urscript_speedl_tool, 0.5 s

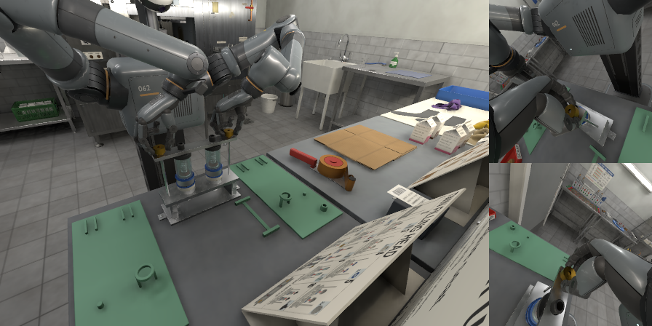R -212 286 506, 1 100 -7, -87 -2 -49, 24, tips 17 27 123, 26 69 125, 6 67 124, -13 40 65. L -37 288 622, 0 100 1, 100 0 4, 23, tips 18 -27 123, 25 -67 124, 6 -67 124, -13 -40 65. Base. Camera 527, 2 55 84, 100 -4 0

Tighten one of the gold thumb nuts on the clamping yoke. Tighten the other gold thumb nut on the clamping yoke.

speedl(in_tool([-0.001, 0.000, 0.000, -0.10, -0.03, 1.86]), a=5) # right
rq_move(235) # right
set_thumb([0.001, 0.006, -0.001]) # right
set_index([-0.002, -0.006, 0.000]) # right
set_middle([0.000, -0.009, -0.002]) # right
set_ring([0.000, 0.000, -0.008]) # right
speedl(in_tool([-0.001, -0.002, -0.001, -0.01, 0.00, 1.87]), a=5) # left
rq_move(235) # left
set_thumb([0.000, -0.003, -0.001]) # left
set_index([-0.002, 0.004, 0.000]) # left
set_middle([0.000, 0.008, -0.002]) # left
set_ring([0.000, 0.000, -0.008]) # left
set_base([0.000, 0.000, 0.000])
